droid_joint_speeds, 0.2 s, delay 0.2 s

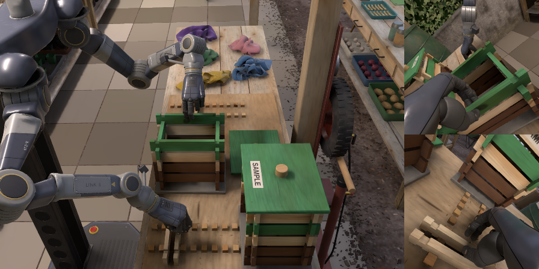R joints 76 77 -126 102 22 -34 68, 456 -310 73, 4 0 -100, 100 2 4, 15, tips 15 32 124, 24 62 125, 6 62 126, -10 40 66, -21 39 59. L joints 18 46 -34 85 66 -100 -54, 481 50 234, 1 -7 -100, 2 100 -7, 8, tips 15 -36 124, 23 -59 125, 6 -59 125, -10 -43 56, -22 -42 51. Torso joints 721. Base. Camera 597 -1029 1025, -5 77 -63, 100 4 -3

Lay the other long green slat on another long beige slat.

[0.00, -0.11, -0.02, -0.10, -0.09, 0.03, -0.01, 0.93, 0.001, 0.020, -0.001, 0.000, -0.020, 0.000, 0.000, -0.027, 0.000, 0.000, 0.000, 0.000, 0.000, 0.000, 0.000, -0.02, 0.05, 0.02, 0.02, 0.02, -0.04, 0.06, 0.86, 0.000, 0.018, 0.002, 0.001, -0.015, 0.002, 0.000, -0.015, 0.002, 0.000, 0.000, 0.000, 0.000, 0.000, 0.000, 0.000, 0.000, 0.000, 0.00]
